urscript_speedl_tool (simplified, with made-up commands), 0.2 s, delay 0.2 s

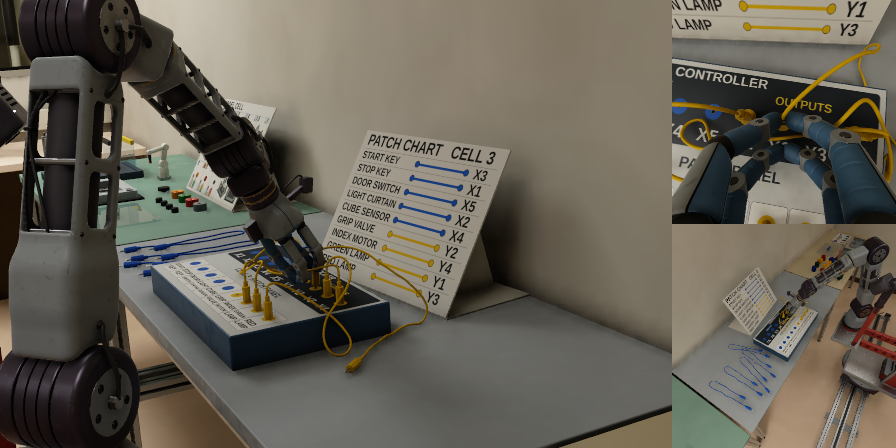R -76 419 1417, 37 89 27, 59 -1 -80, 1, tips 19 -8 146, 18 9 146, -18 5 146, -18 -5 145. Base. Camera 510, -1 23 97, 100 6 0

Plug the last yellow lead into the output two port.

speedl(in_tool([-0.013, 0.000, 0.023, 0.00, 0.00, 0.00]), a=5)
rq_move(255)
set_thumb([0.000, 0.000, 0.000])
set_index([0.000, 0.000, 0.000])
set_middle([0.000, 0.000, 0.000])
set_ring([0.000, 0.000, 0.000])
set_base([0.000, 0.000, 0.00])
